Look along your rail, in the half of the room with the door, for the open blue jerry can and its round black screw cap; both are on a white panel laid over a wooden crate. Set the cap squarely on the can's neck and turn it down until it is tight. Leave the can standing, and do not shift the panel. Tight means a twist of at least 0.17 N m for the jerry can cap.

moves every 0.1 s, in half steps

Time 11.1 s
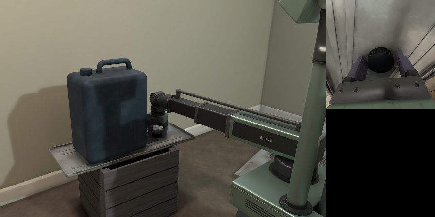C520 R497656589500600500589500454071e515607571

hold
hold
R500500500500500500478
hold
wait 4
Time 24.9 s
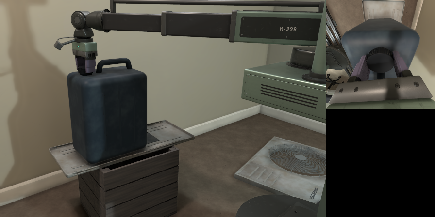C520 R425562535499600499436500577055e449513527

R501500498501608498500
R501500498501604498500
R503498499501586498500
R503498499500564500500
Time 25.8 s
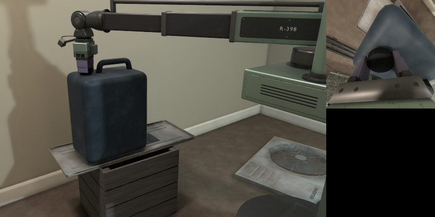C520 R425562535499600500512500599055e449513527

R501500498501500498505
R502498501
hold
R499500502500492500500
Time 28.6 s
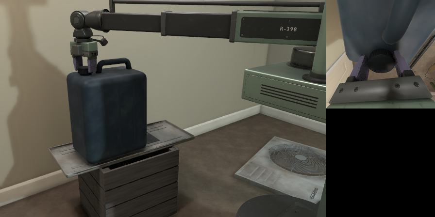C520 R425562535500600500587500450060e448513527

R500500500502480501500
R500500500502496501500
R500500500500500500500
R500500500500500500489
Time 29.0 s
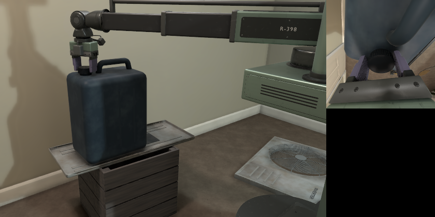C520 R425562535500600500594500465060e448513527

hold
hold
hold
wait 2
R499500502500502500492
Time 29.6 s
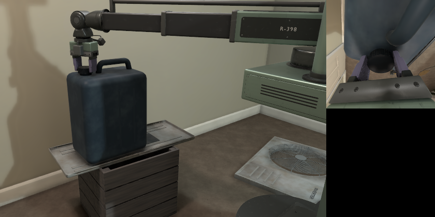C520 R425562535500600500594500465056e448513527

hold
hold
R498502499
R500504500
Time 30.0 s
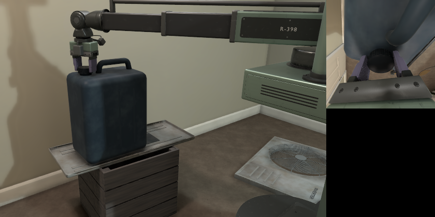C520 R425562535500600500593500464056e448513527

R499506502
hold
hold
R497506501498524499500
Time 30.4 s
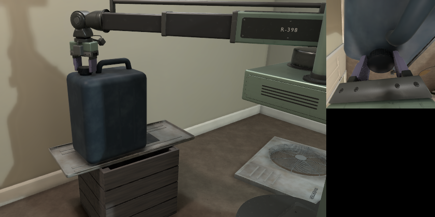C520 R425562535500600500592500461056e448514527

R497506501498554499500
R497506501500580500500
R497506501500598500500
R497506501500606500500
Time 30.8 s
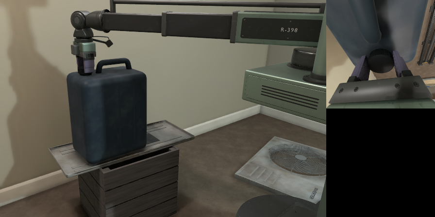C520 R425562535500600500559500420056e448514527

R497506503500608500500
R497506503500608500500
R496506505500608500500
R496504505500608500500
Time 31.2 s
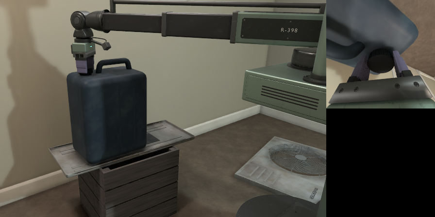C520 R425562535500600500472500404056e448514527

R496504505500610500500
R496504505500610500500
R497504507500608500500
R497504507500608500500
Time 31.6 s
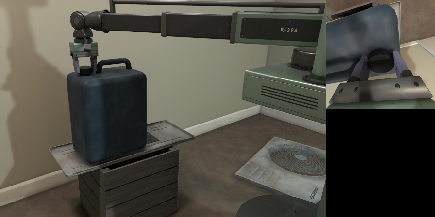C520 R425562534500600500410500456056e448514526

R498504508500608500500
R498504508500610500500
R498504508500606500500
R500502509500588500500
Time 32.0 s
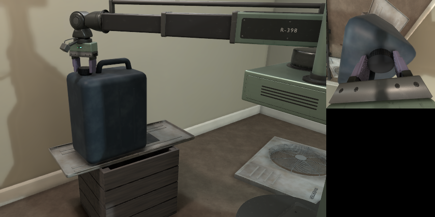C520 R424563534500600500403500526056e448514526

R500502509500566500500
R503502508500536500500
R503502508500512500500
hold
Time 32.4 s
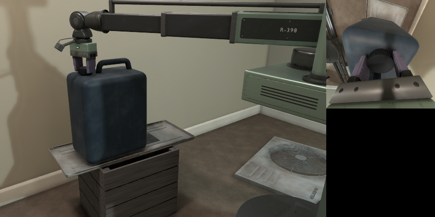C520 R424563534500600500416500554056e448514526

hold
R503504508
R503506508
hold
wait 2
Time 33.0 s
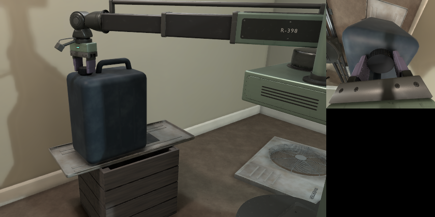C520 R424563534500600500416500554056e447514527

R503506508500530500500
R503506508500554500500
R503506508501540498500
hold
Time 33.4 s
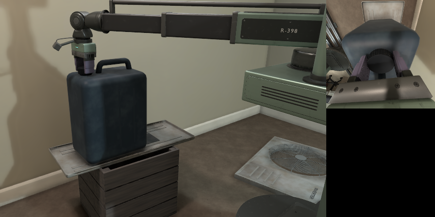C520 R424563534499600500432500573056e448515527

hold
hold
R503506508501530498500
R503506508501554498500
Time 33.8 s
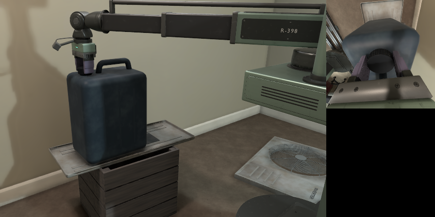C520 R424563534499600500435500576056e447515527

R504506506501540498500
hold
hold
hold
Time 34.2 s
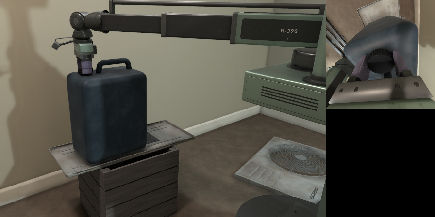C520 R424563535499600500454499589056e447515527

R504504506498530499500
R504504506498554499500
R504504506501540498500
hold
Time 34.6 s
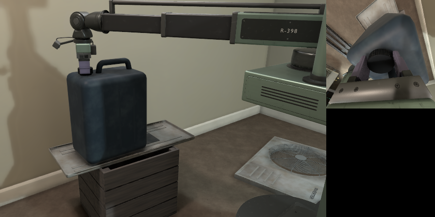C520 R424563535499600500478500597056e448515527

hold
hold
R504504506501530498500
R504504506501554498500
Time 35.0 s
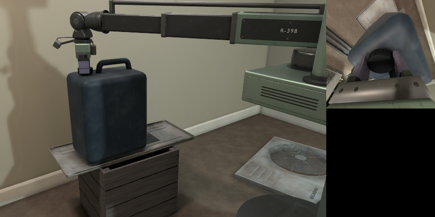C520 R424563535499600500488500599056e448515527

R505504504501540498500
hold
hold
hold
R505504504498500499510
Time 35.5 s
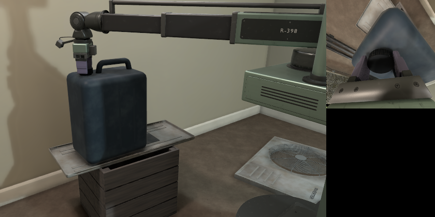C520 R424563535499600500505500600056e448515527

R505504504498500499505
hold
hold
R501498498500492500500
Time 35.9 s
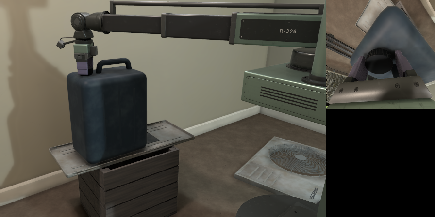C520 R425563535500600499505501600062e448515527

R496500498501478498500
R496500498500454500500
R498500499500428500500
R500500500500414500500
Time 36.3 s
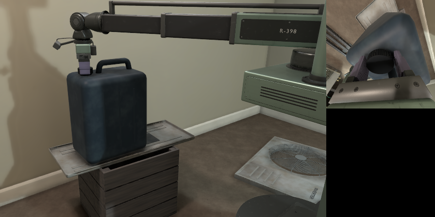C520 R424564535500600500470500595061e448515527

R500500500500410500500
R500500500500410500500
R500500500500408500500
R500500500500408500500
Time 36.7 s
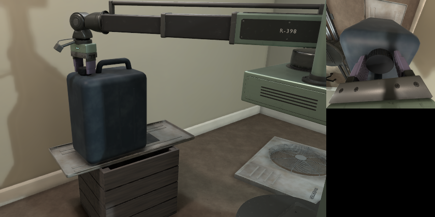C520 R424564535500600500416500554061e448515527

R500500500500410500500
R500500500500418500500
R500500500500434500500
R500500500500458500500
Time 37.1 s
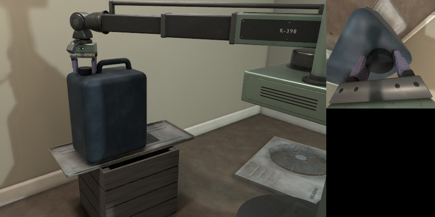C520 R424564535500600500400500495061e448515527

hold
hold
R500500500500500500500
R500500500500500500488
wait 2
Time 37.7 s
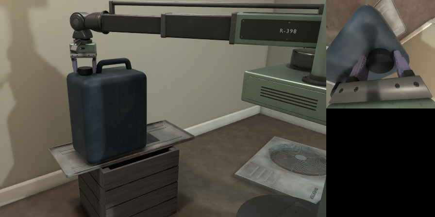C520 R424564535500600500401500488061e448515527

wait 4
R500500500500500500492
hold
hold
hold
R498504499
R498506499
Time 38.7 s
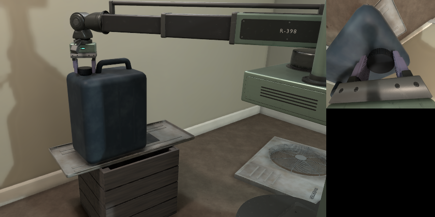C520 R424564535500600500401500488056e448515527

hold
hold
R500506500500528500500
R500506500500554500500
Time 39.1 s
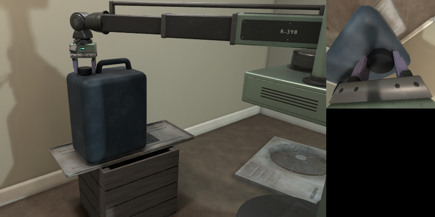C520 R424564535500600500400500496056e447515527

R498506499500540500500
hold
hold
R498506499500530500500
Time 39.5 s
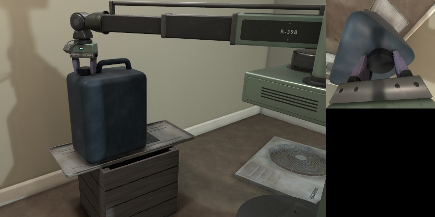C520 R424564535500600500401500514056e447515527

R498506499500554500500
R498506499500538500500
hold
hold
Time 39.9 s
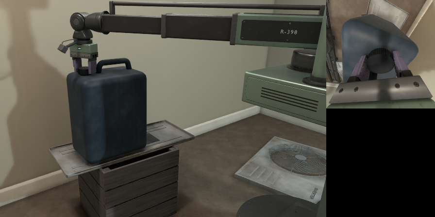C520 R424564535500600500408500539056e447515527

R498506499500530500500
R498506499500554500500
R497506501498538499500
R497504501498514499500
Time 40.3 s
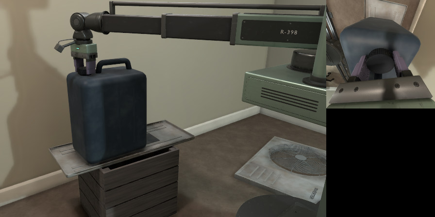C520 R424564535500600500420500560056e447516527

hold
hold
R498504499500530500500
R498504499500554500500
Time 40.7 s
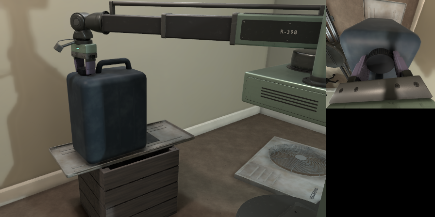C520 R424564535500600500427500568056e448515527

R497504501500538500500
hold
hold
R497504501500530500500
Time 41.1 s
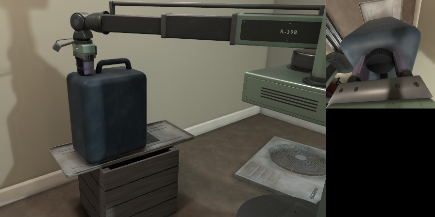C520 R424564535500600500439500579056e448515527

R497504501500554500500
R497504501500540500500
hold
hold
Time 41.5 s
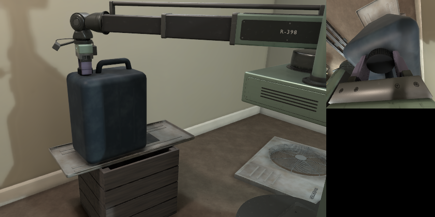C520 R424564535500600500461500592056e448515527

R497504501500532500500
R497504501500556500500
R497504501500542500500
hold
